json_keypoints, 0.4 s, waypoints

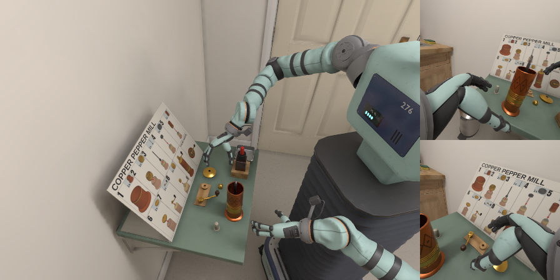R 470 -176 990, 9 50 -86, 98 -18 -1, 70, tips 12 -2 104, 20 81 105, 6 81 105. L 374 54 962, 23 -79 -57, -96 -28 0, 76, tips 12 5 105, 20 -83 105, 5 -84 105. Base. Camera 595 397 1686, -12 -70 -70, -98 20 -3
{"right": {"points": [459.6, -236.6, 1093.2, 425.8, -168.1, 990.3, 514.6, -184.7, 989.7], "thumb": [12.5, -1.9, 104.4], "index": [20.2, 80.7, 105.3], "middle": [5.8, 81.3, 105.5]}, "left": {"points": [346.1, 148.7, 1031.0, 327.6, 41.0, 962.0, 419.9, 67.9, 962.1], "thumb": [12.4, 5.3, 104.5], "index": [19.8, -83.3, 105.5], "middle": [5.3, -83.7, 105.3]}, "base": [0.0, 0.0, 0.000]}

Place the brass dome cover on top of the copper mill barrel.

{"right": {"points": [474.8, -364.3, 977.2, 447.5, -259.3, 908.7, 536.9, -275.6, 908.5], "thumb": [12.5, -2.0, 104.3], "index": [20.5, 81.1, 105.4], "middle": [5.8, 81.9, 105.4]}, "left": {"points": [346.5, 148.0, 1030.6, 327.9, 40.2, 961.7, 420.3, 67.2, 961.8], "thumb": [12.9, 5.7, 104.4], "index": [20.0, -83.2, 105.1], "middle": [5.0, -84.3, 105.1]}, "base": [-0.1, 0.0, 0.000]}
